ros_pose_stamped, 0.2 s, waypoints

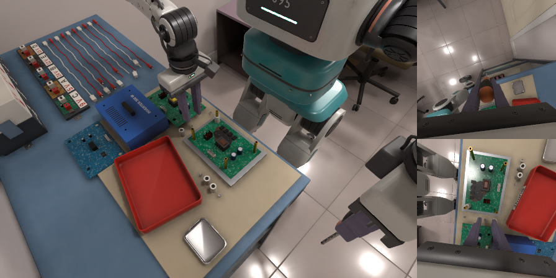R 368 -82 98, 1 0 -100, 100 0 1, 30. L 406 362 253, 0 0 -100, 98 -18 0, 29. Base. Camera 615 302 614, -35 -45 -82, -74 67 -5
right_pose: {position: {x: 0.3675, y: -0.0825, z: 0.0976}, orientation: {x: 0.706, y: 0.708, z: 0.003, w: 0.002}}
right_gripper: {position: 0.0298}
left_pose: {position: {x: 0.4062, y: 0.3622, z: 0.2533}, orientation: {x: -0.767, y: -0.642, z: 0.002, w: 0.001}}
left_gripper: {position: 0.0288}
base: {forward: 0.0000, left: 0.0000, turn_left: 0.000}

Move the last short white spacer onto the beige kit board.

right_pose: {position: {x: 0.3289, y: -0.0650, z: 0.1089}, orientation: {x: 0.706, y: 0.708, z: 0.001, w: 0.001}}
left_pose: {position: {x: 0.4062, y: 0.3623, z: 0.2530}, orientation: {x: -0.767, y: -0.642, z: 0.002, w: 0.001}}
left_gripper: {position: 0.0001}
base: {forward: -0.0002, left: 0.0000, turn_left: 0.000}
